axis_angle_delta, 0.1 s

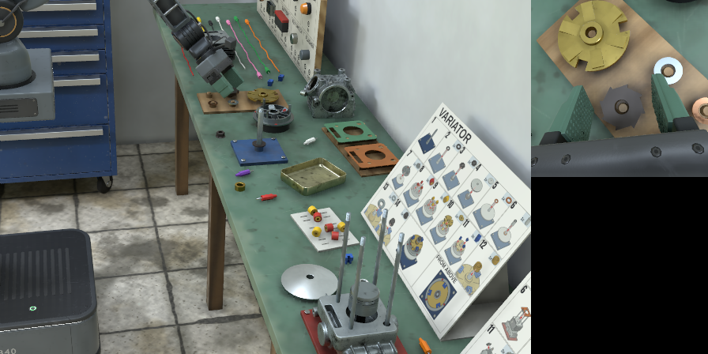R 663 11 39, 59 -42 -69, -57 -82 0, 64. Base. Camera 205 -2001 946, 24 83 -50, 97 -24 6

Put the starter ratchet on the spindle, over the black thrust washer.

position: -0.1 -0.1 -0.3
